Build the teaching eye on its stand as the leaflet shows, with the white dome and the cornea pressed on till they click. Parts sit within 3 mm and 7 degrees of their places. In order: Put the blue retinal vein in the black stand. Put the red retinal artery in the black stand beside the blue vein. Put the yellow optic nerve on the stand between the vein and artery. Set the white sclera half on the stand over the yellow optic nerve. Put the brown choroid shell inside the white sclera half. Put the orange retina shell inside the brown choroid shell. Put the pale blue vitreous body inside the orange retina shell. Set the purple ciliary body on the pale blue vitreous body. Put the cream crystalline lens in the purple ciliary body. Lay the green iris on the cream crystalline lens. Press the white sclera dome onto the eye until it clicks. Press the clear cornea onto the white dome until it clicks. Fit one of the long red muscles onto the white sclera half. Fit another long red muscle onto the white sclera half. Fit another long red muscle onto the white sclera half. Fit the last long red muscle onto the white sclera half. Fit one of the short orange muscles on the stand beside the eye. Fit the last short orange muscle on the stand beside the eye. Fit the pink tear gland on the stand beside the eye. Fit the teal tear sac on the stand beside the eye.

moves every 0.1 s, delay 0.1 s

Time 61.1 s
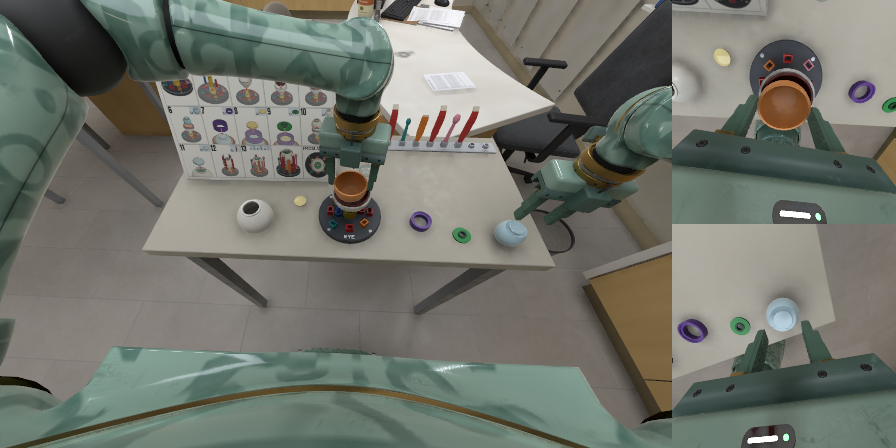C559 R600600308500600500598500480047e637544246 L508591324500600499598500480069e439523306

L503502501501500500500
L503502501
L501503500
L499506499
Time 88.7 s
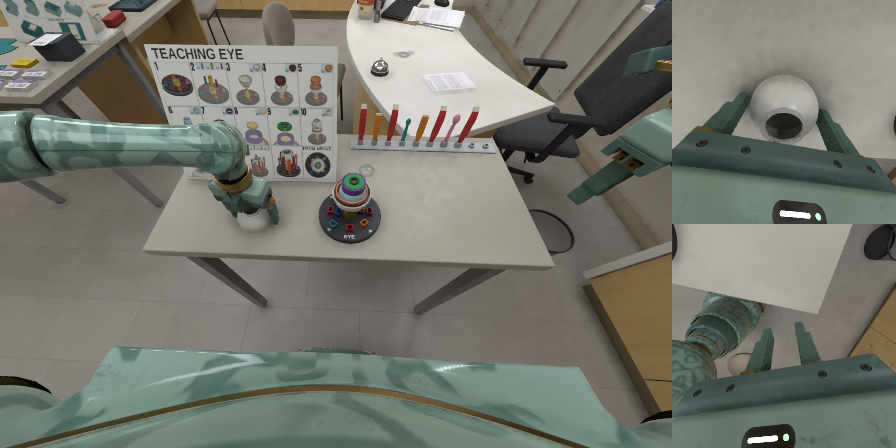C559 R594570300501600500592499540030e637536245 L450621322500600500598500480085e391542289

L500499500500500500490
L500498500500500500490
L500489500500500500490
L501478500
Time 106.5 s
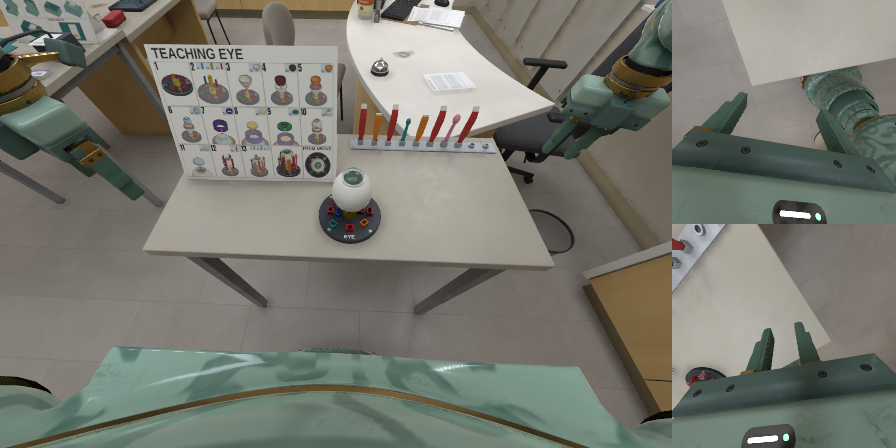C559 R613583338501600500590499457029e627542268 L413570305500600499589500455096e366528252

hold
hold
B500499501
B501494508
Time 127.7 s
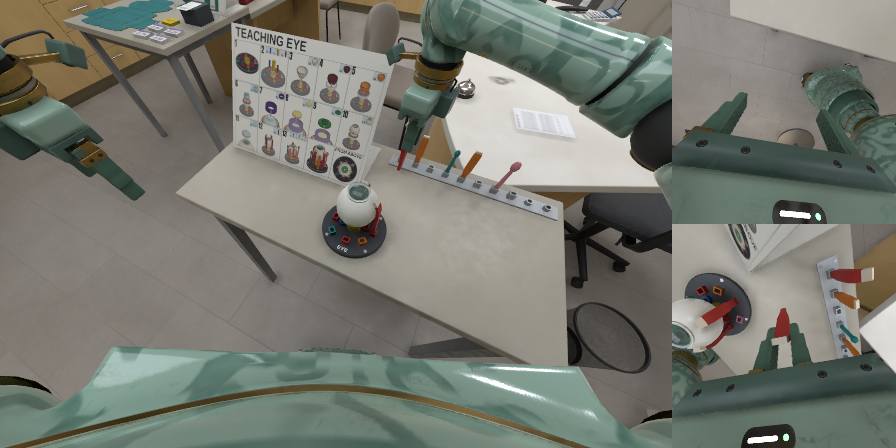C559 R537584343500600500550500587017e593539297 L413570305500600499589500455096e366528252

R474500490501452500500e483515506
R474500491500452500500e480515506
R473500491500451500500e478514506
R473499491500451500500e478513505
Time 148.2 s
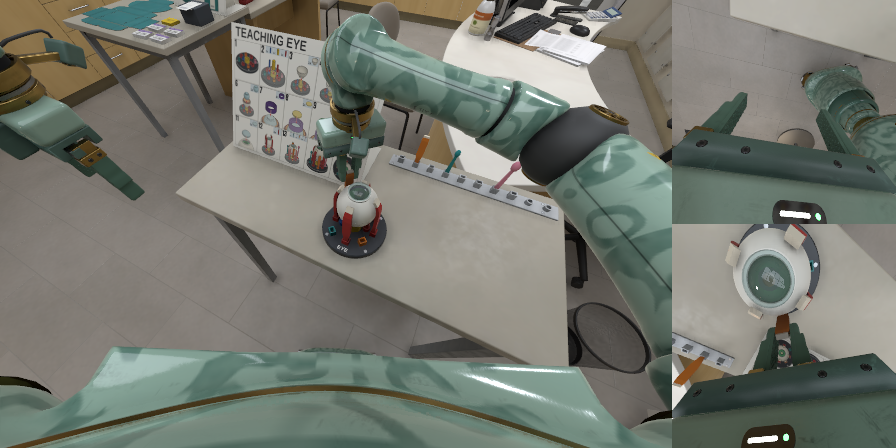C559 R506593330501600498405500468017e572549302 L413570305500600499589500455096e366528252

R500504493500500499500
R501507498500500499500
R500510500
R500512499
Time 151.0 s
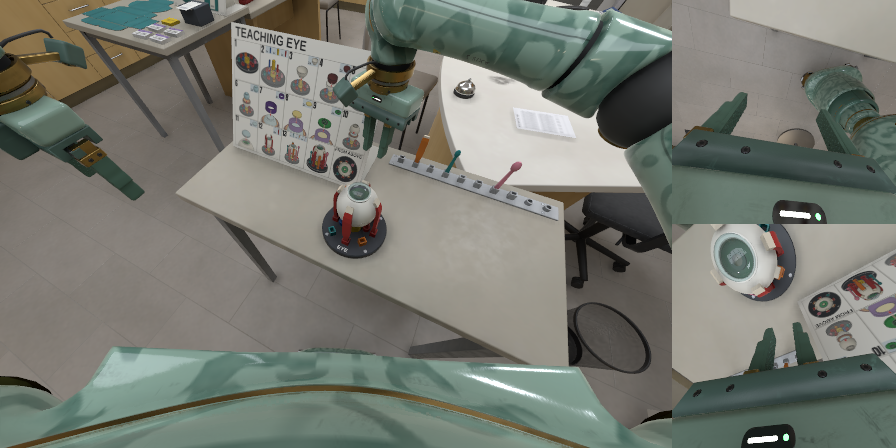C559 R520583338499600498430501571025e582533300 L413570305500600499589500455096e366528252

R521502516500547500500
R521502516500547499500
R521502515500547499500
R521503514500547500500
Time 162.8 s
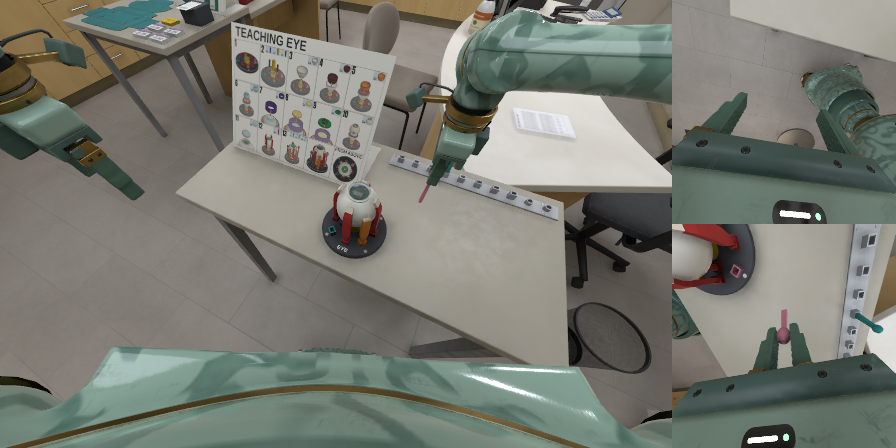C559 R548591326500600500528500596017e609525286 L413570305500600499589500455096e366528252

R453499486500460500500
R461500488500466500500
R475502492500478500500
R488503496500489500500
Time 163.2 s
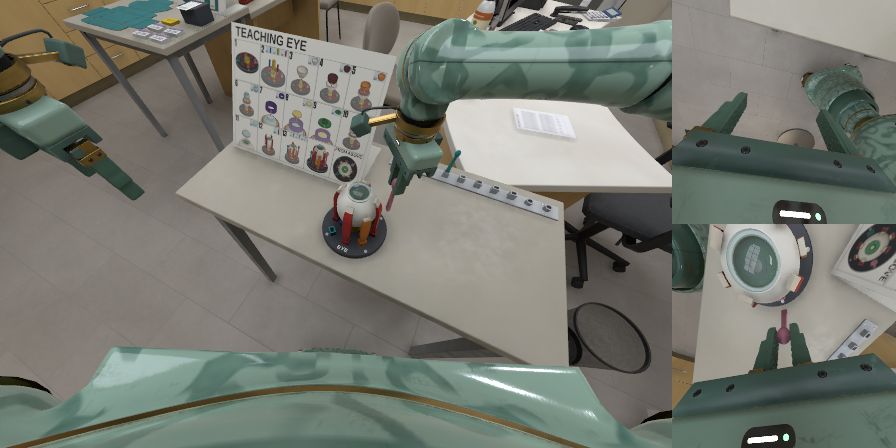C559 R530591321501600499477501597017e597527294 L413570305500600499589500455096e366528252

hold
hold
R500500500
hold
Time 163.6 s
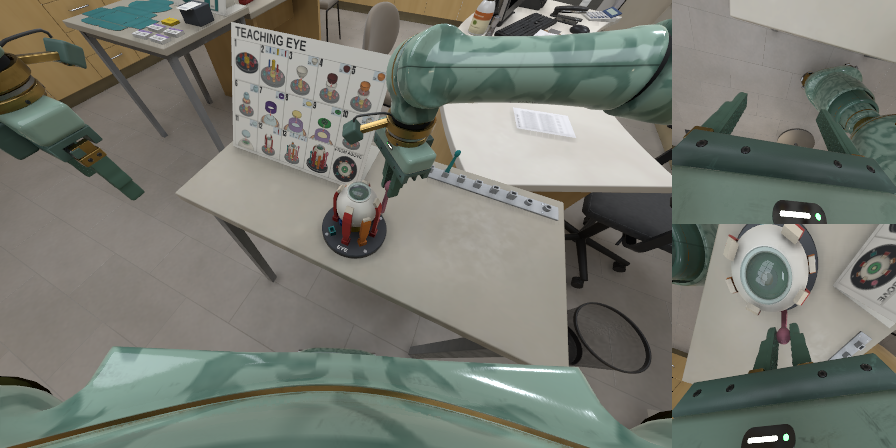C559 R527592320501600500467501594017e595528295 L413570305500600499589500455096e366528252

R499500499
R495501498499500500500
R492502496
R494504497499501500500
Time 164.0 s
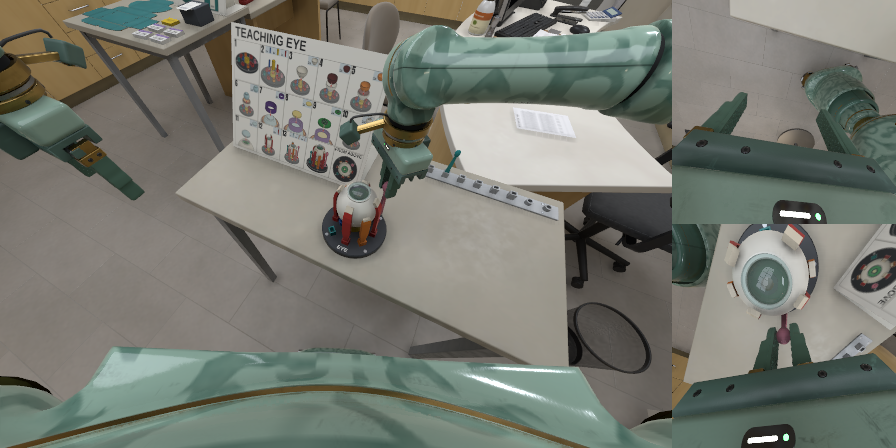C559 R526593319501600499467502594017e594529296 L413569305500600499589500455096e366528252

R498506499
R500510500
R500512500
R500512499
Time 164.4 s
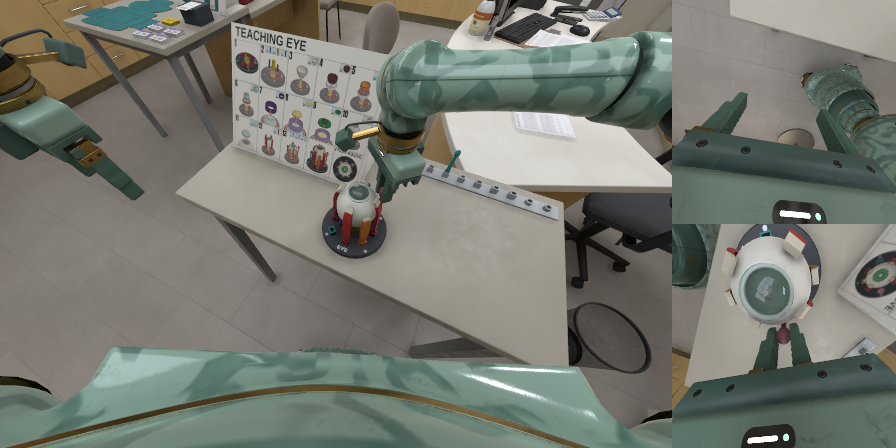C559 R525596319501600498468502595017e592530297 L413569305500600499589500455096e366528252

R500510499
hold
hold
R500502500
hold
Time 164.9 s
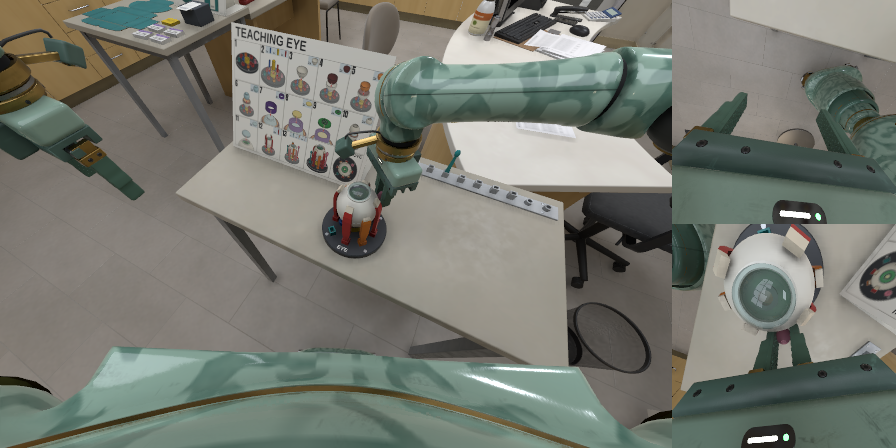C559 R524599319501600498468502595017e592533297 L413570305500600499589500455096e366528252

R500502500500500500510
R501502500500500500509
hold
hold
R500497499
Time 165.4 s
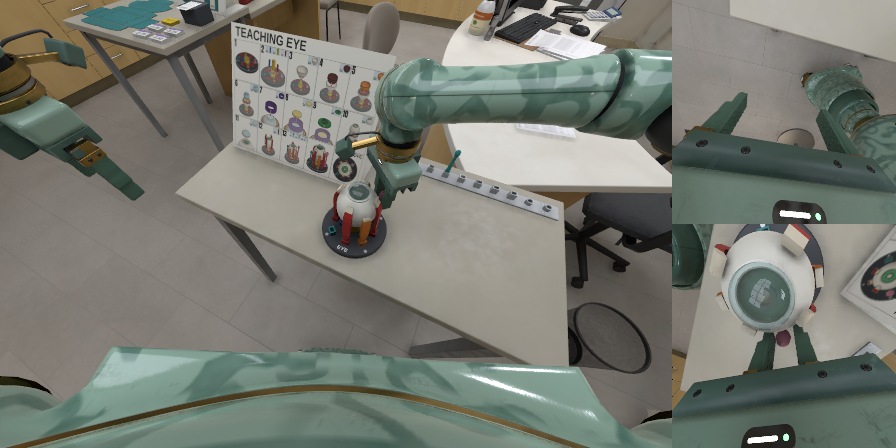C559 R525600319501600498468502595026e592533297 L413570305500600499589500455096e366528252

R499488499
R500479500
R503476502500504500500
R509479505500511500500
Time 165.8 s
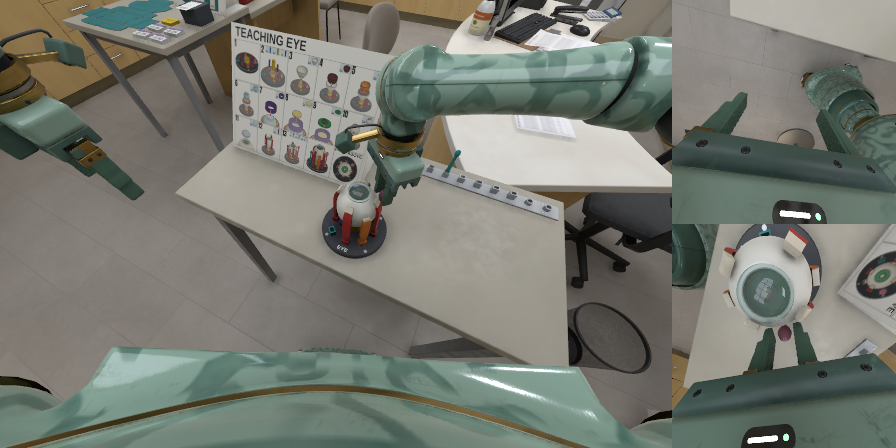C559 R525595319501600498468502595026e592530296 L413570305500600499589500455096e366528252

R519486513500524500500
R529492521500537500500
R535497525500545500500
R537500526501548500500
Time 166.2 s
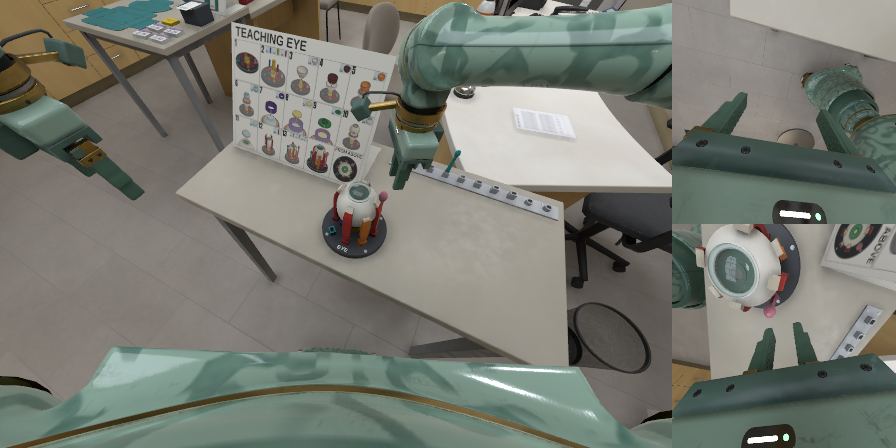C559 R532589325500600498502502600026e597524294 L413570305500600499589500455096e366528252

R538500527501549500500
R539500527500549500500
R539500527500549500500e506491494
R538501527500549499500
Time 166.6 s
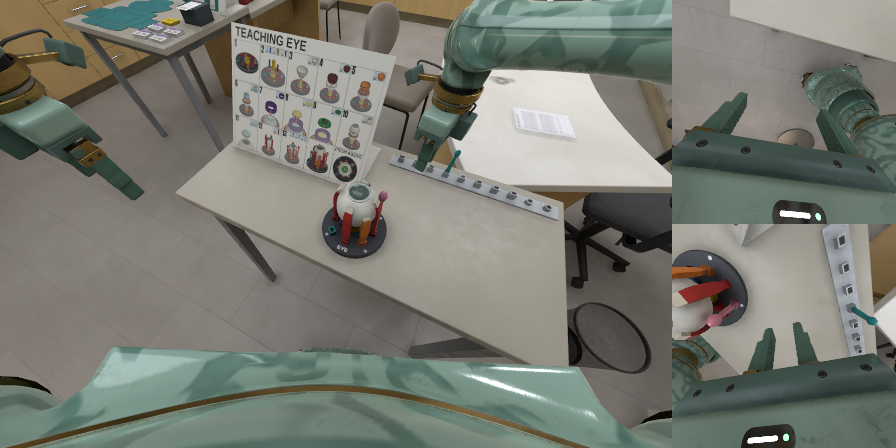C559 R548589337499600499569502573026e603522290 L413570305500600499589500455096e366528252

R538500527501549499500
R538500526501549499500
R537501526500547500500
R533503524500543500500
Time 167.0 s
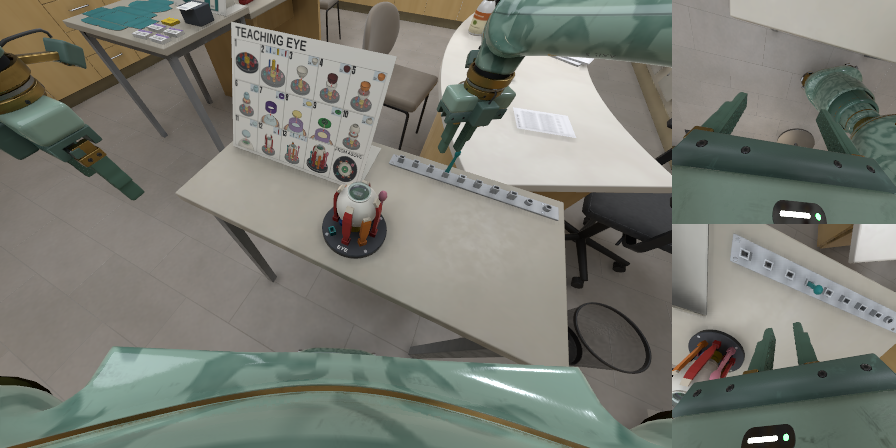C559 R565589349499600499600501506026e603519288 L413569305500600499589500455096e366528252

R525508517500532499500e496509505
R515511510500519499500e498512504
R506508504501509499500
hold
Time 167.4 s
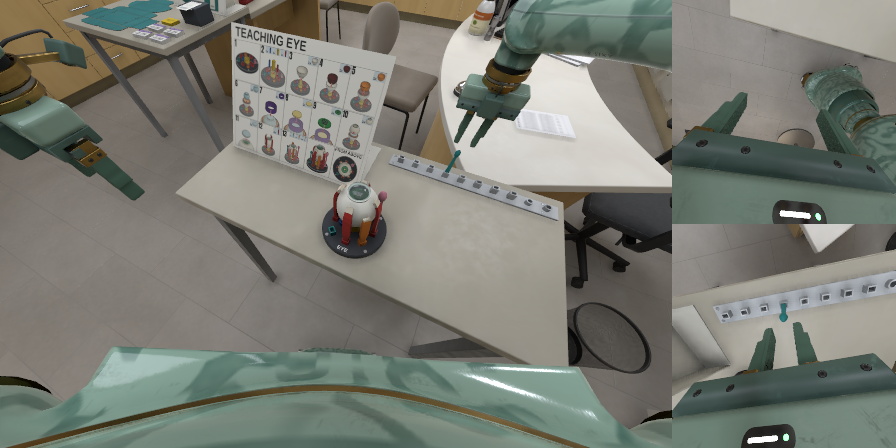C559 R576593357500600499591500458026e602523291 L413570305500600499589500455096e366528252

hold
hold
hold
hold
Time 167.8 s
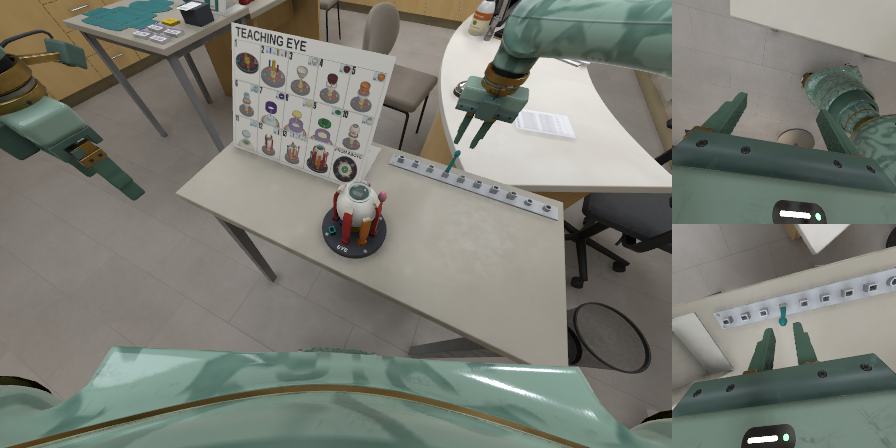C559 R577593357500600500590500456026e602523291 L413570305500600499589500455096e366528252

hold
hold
hold
hold
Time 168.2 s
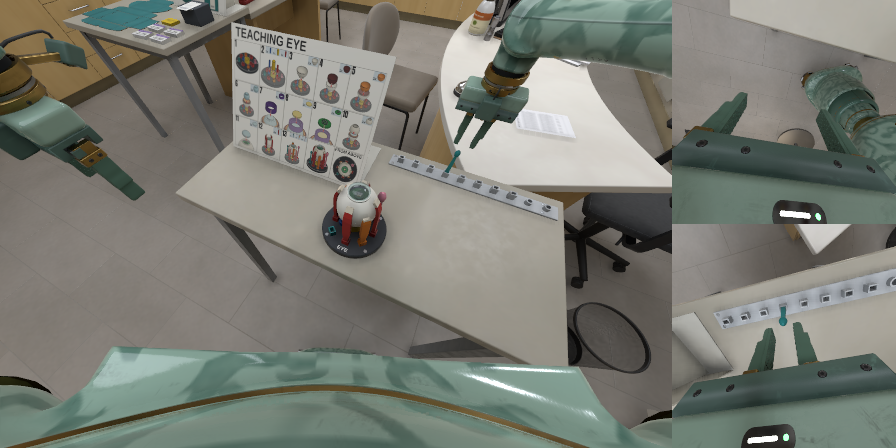C559 R577593357500600500590500456026e602523291 L413570305500600499589500455096e366528252

hold
R499511499
R499522499499499501500
R499525499
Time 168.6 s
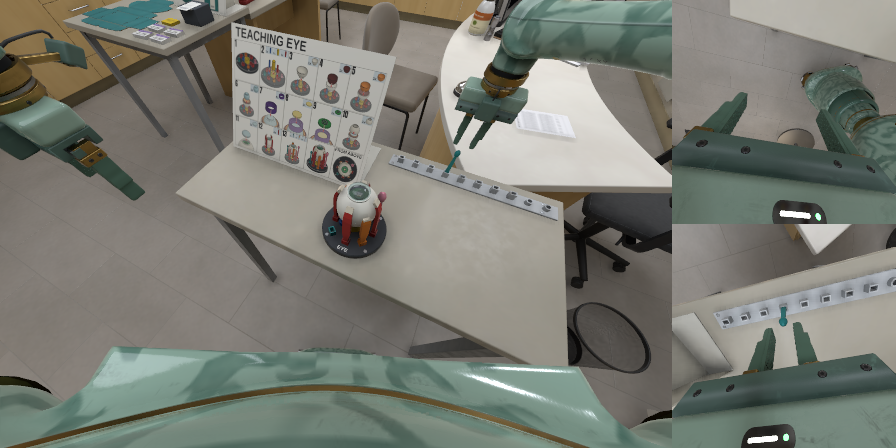C559 R576594357500600500590500456026e602524291 L413570305500600499589500455096e366528252

R500521500
R500512499
R500503499501500500474
hold
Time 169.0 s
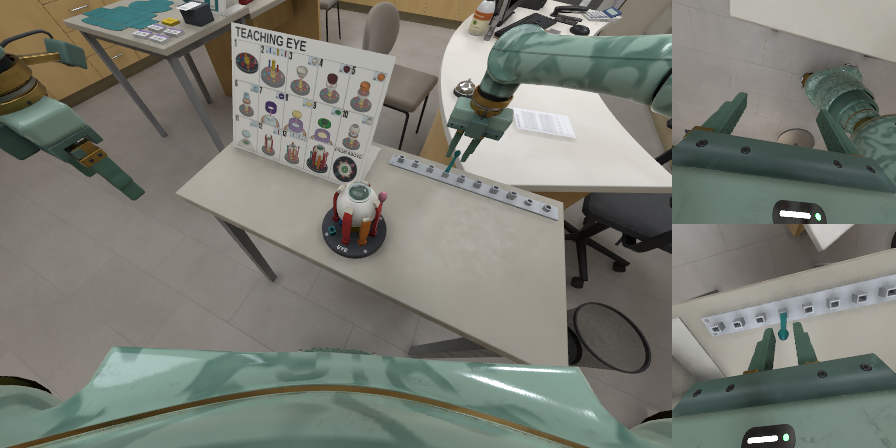C559 R576604357499600499590500457026e601529292 L413570305500600499589500455096e366528252

hold
hold
R500498500
R500490500
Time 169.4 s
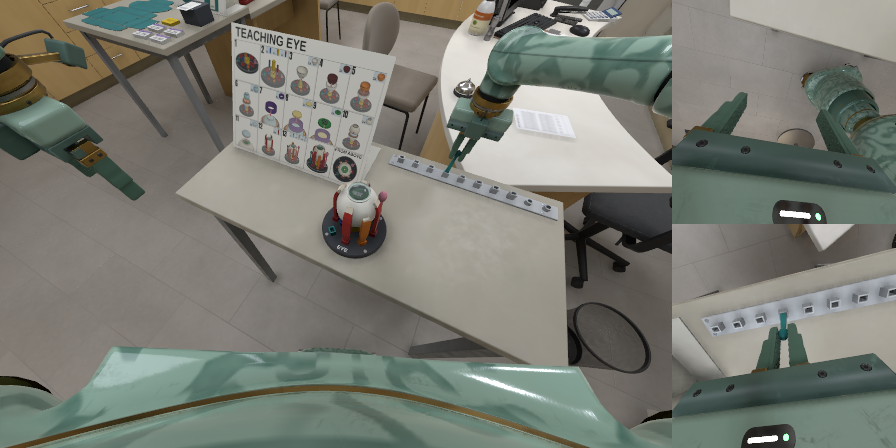C559 R576604357499600500590500457012e602529292 L413570305500600499589500455096e366528252

R499482499
R495479498500501500500
R488480497500503500500
R471485493500507500500
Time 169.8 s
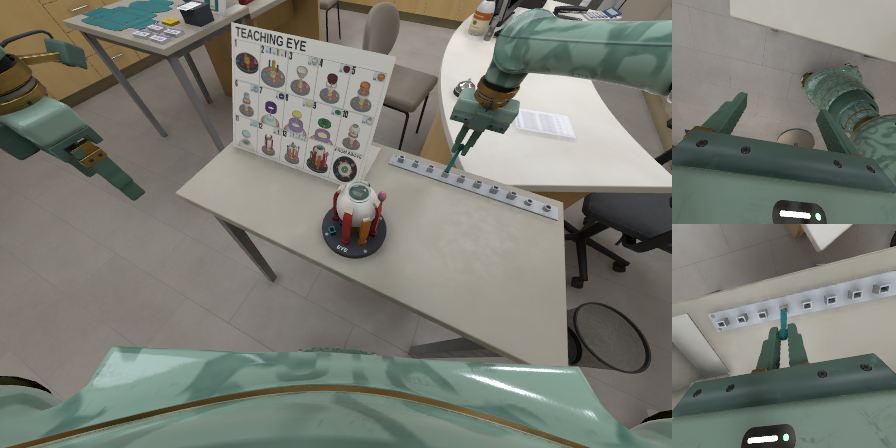C559 R575598357499600500590501456012e602526291 L413570305500600499589500455096e366528252

R454490488500510500500
R444494486500512500500e477483509
R440497485499513500500
R440497485499514500500
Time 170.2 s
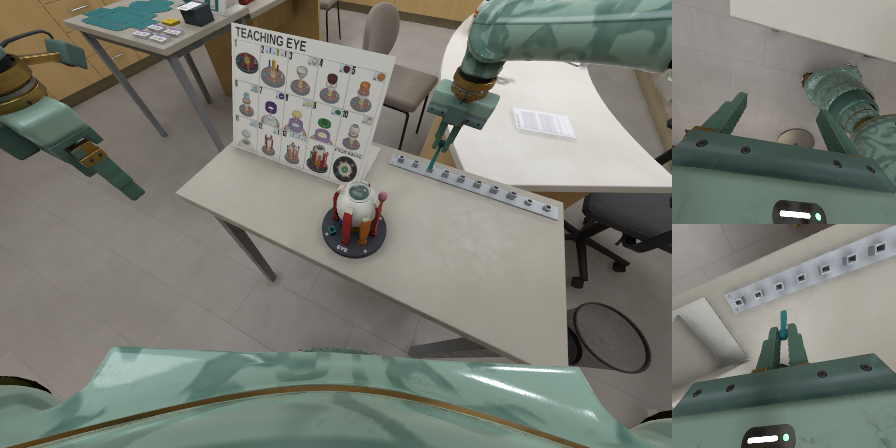C559 R561593353500600500584500446012e596520293 L413570305500600499589500455096e366528252

R440497485500514500500e471496510
R440497484500513501500
R440498484500513501500
R440497485500514500500
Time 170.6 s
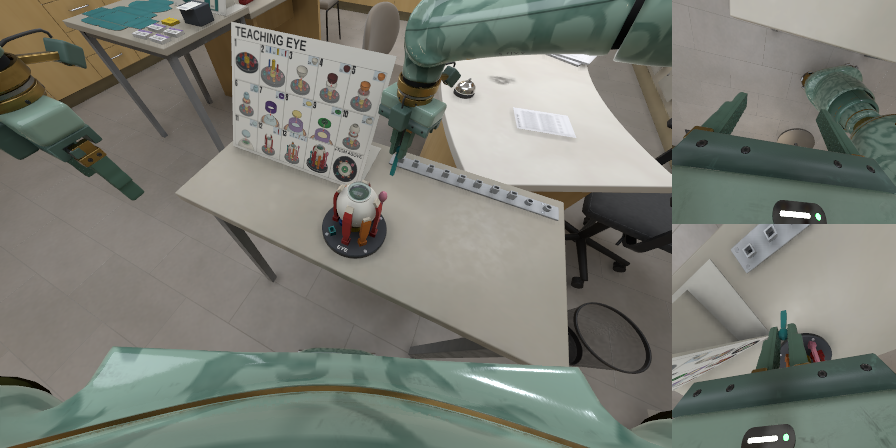C559 R532592345500600500570499429012e582516297 L413569305500600499589500455096e366528252

R440497485500514500500
R440497485500514501500
R441497484500513501500
R446498479500513500500
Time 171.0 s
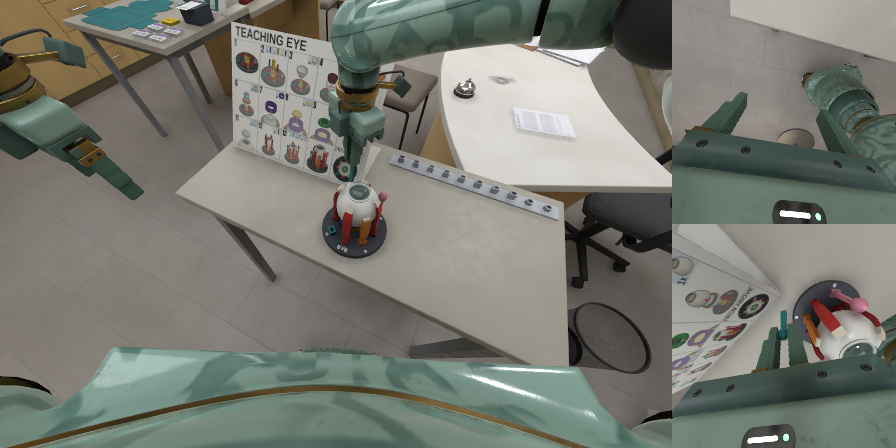C559 R506591339501600499553499415012e562513299 L413569305500600499589500455096e366528252

R454500474501512500500
R472502467501510501500
R491504461500508501500e497482493
R509506459e508477492
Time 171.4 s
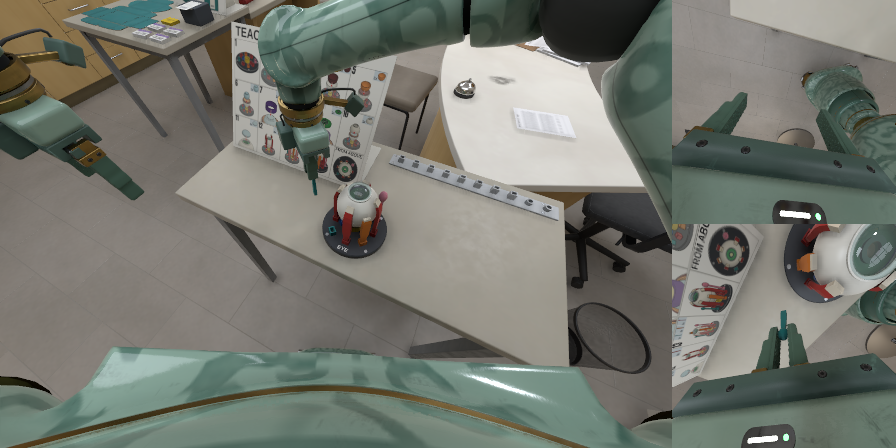C559 R487591328501600500537500407012e548511297 L413569305500600499589500455096e367528252

R519506461499502500500e513476491
R521506468
R518504477
R511501488
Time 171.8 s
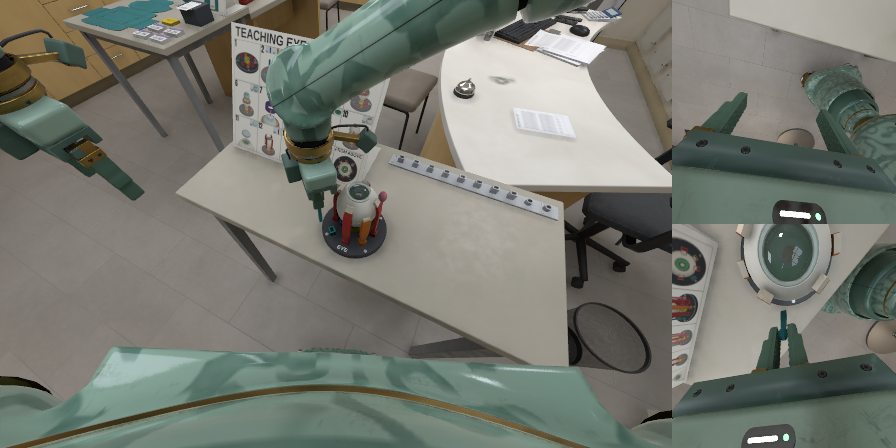C559 R492594312500600500533500406012e551501294 L413570305500600499589500455096e366528252

R504500496
hold
hold
R506500502
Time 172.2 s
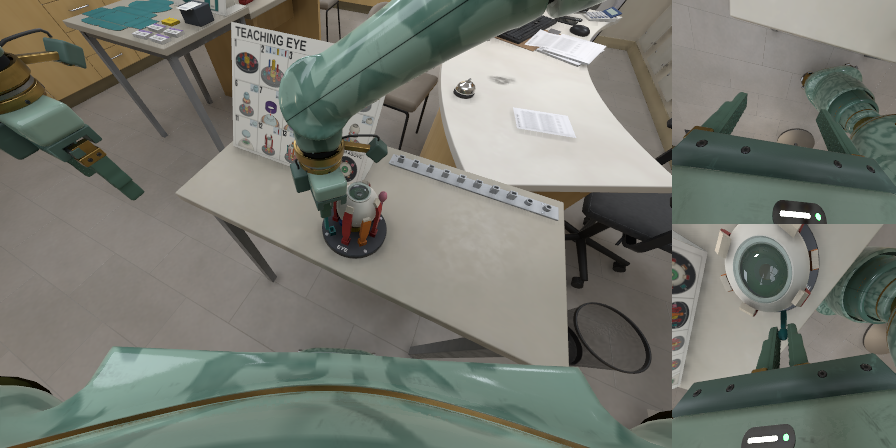C559 R495595309501600499533499406012e554500293 L413569305500600499589500455096e366528252

R511502503501501501500
R508505502
R503507500
R500509500
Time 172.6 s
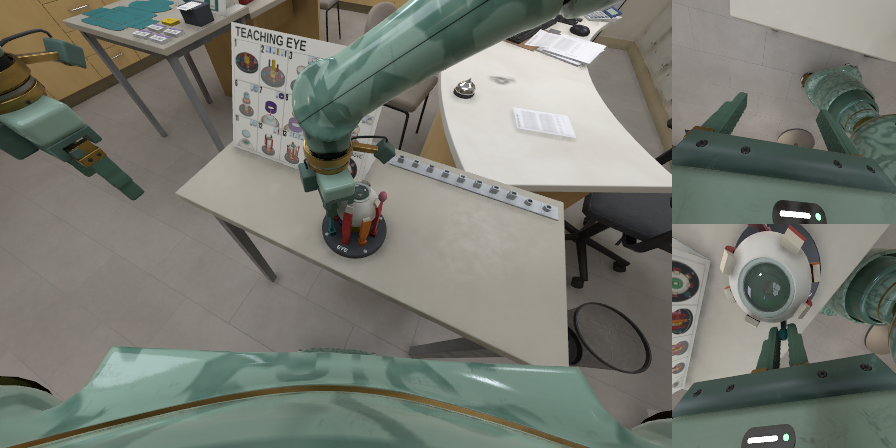C559 R498596310500600500532500405012e556500293 L413569305500600499589500455096e366528252

R500511500
R500512500
R500510500
R500506499
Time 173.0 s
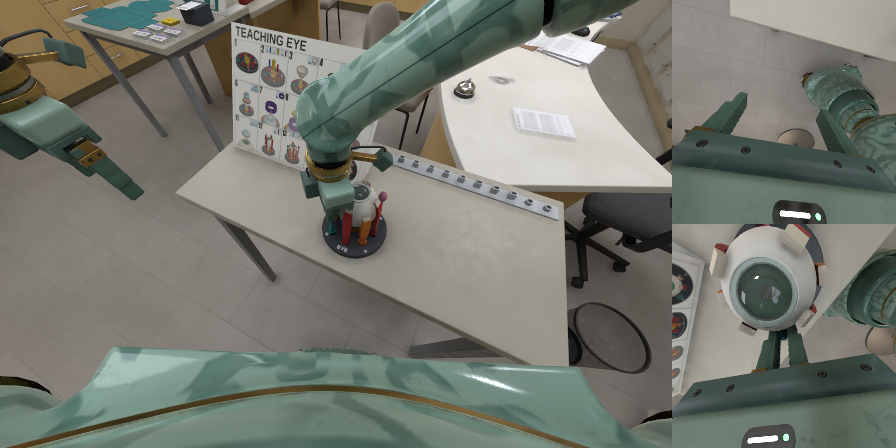C559 R498601310500600500532500405012e555503295 L413569305500600499589500455096e366528252

hold
hold
hold
R500501499500500500510
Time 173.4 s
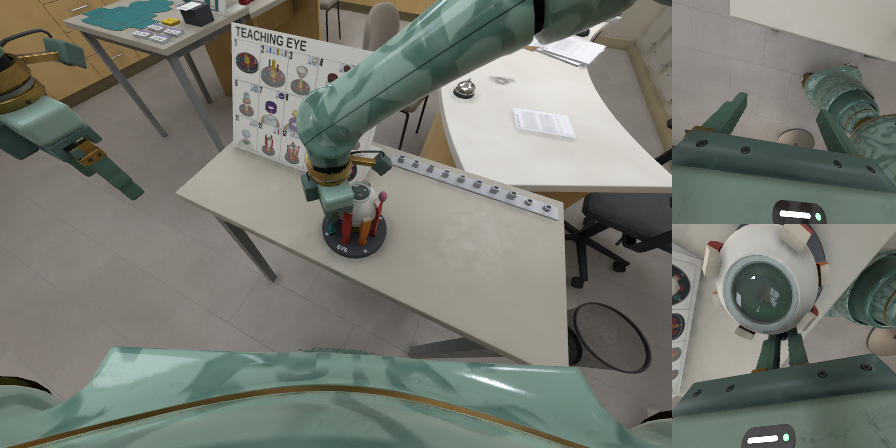C559 R498602310500600500532501405012e554503295 L413569305500600499589500455096e366528252

R500501499500500500509
hold
hold
R501494500
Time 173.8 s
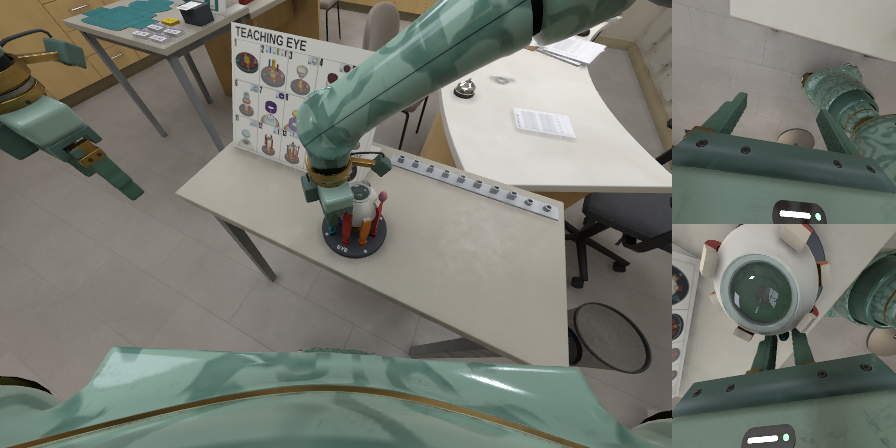C559 R498602310500600500532500405021e554503295 L413569305500600499589500455096e366528252

R501485500
R501473499
R503462499
R510454498
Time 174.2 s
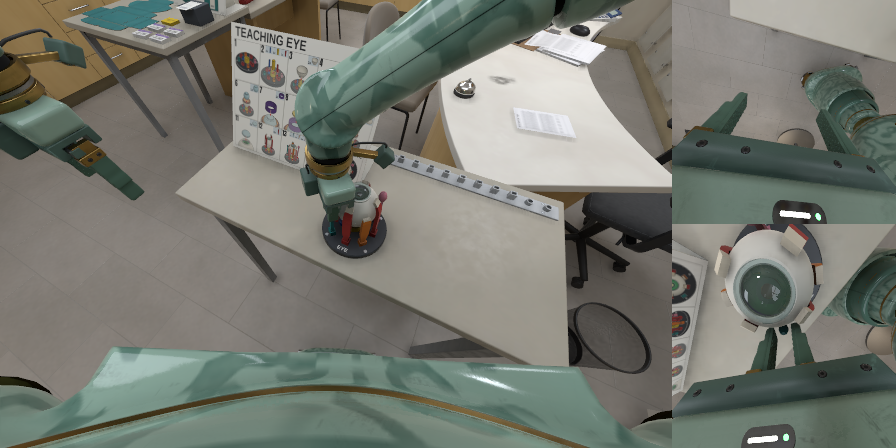C559 R498596310500600501532501405021e556500293 L413569305500600499589500455096e366528252

R521451497
R532455495
R542463494
R550473493
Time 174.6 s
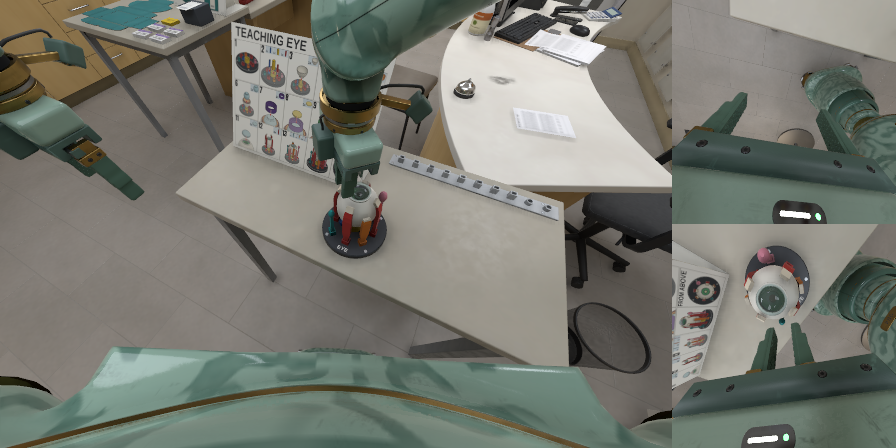C559 R506576309499600501532501405021e568489286 L413570305500600499589500455096e366528252

R556482492499500499500
R558488492
R559492493
R557494493
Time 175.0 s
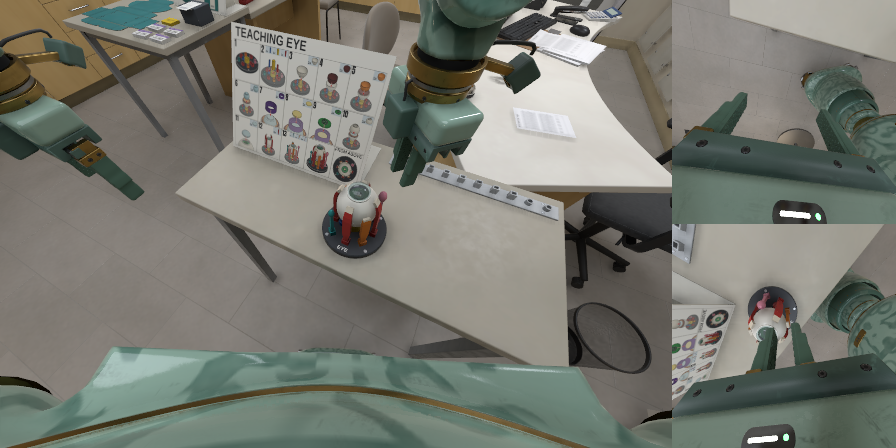C559 R529567306499600500532501405021e590486276 L413569305500600499589500455096e366528252

R554496492e548516474
R545501493e540521481
R530507496e525517489
R515509498
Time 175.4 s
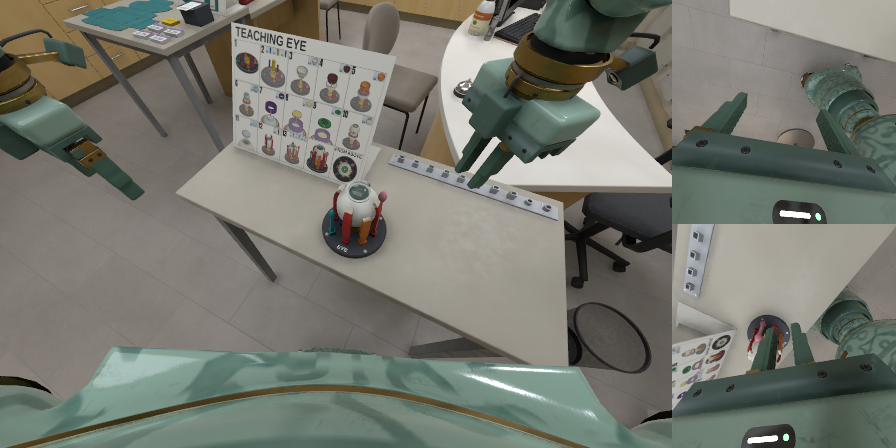C559 R551565303499600500532501405021e611492265 L413570305500600499589500455096e366528252

R505505499
hold
hold
hold
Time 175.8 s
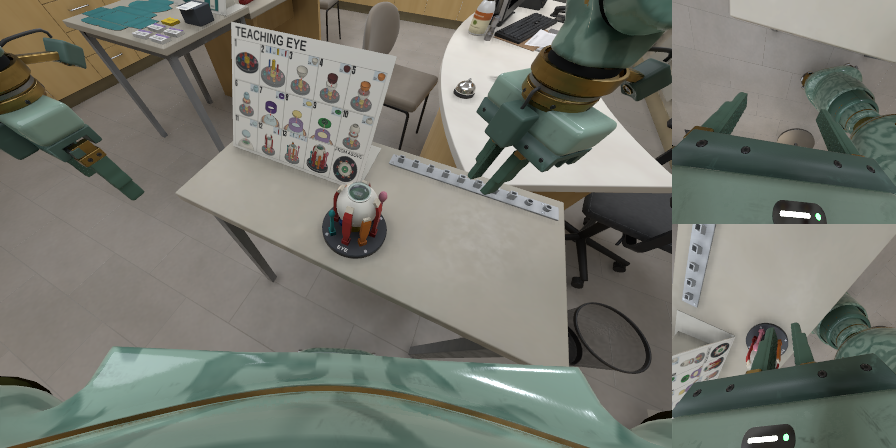C559 R555567303500600500532500405021e614494264 L413569305500600499589500455096e366528252

hold
hold
hold
hold
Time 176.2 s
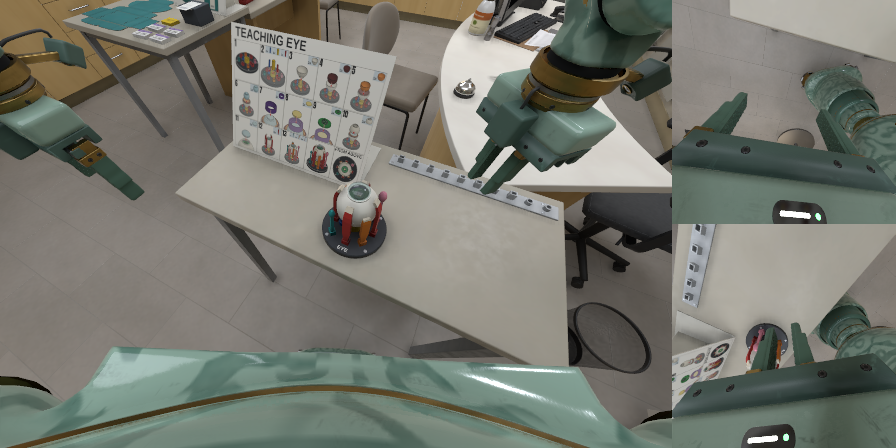C559 R555567303500600500532500405021e614494264 L413569305500600499589500455096e366528252

hold
hold
hold
hold
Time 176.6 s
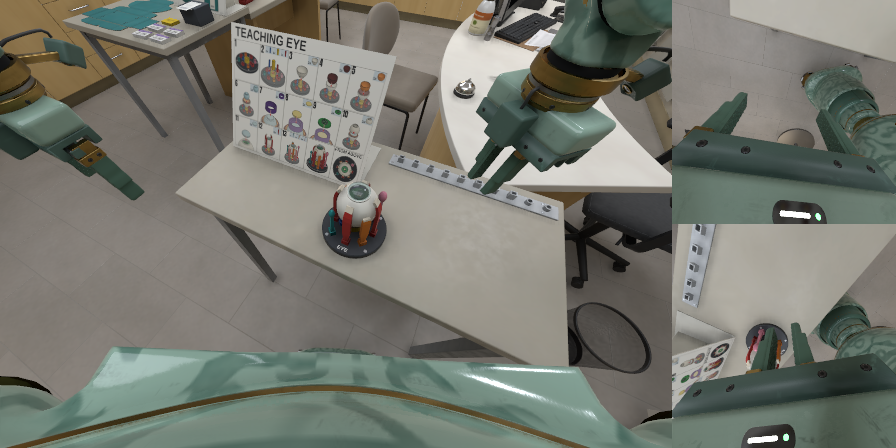C559 R555567303500600500532500405021e614494264 L413569305500600499589500455096e366528252

done
